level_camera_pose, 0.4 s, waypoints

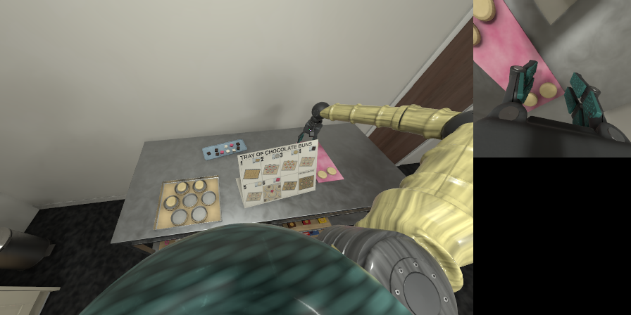R 435 701 710, 0 100 1, -76 -1 65, 62. Base. Head -20 50. Camera 1625, 0 77 64, 100 0 0
R609675428500600501424499565062 B500500500 E500500

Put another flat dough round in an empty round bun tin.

R625676402500600501432500574062 E501500
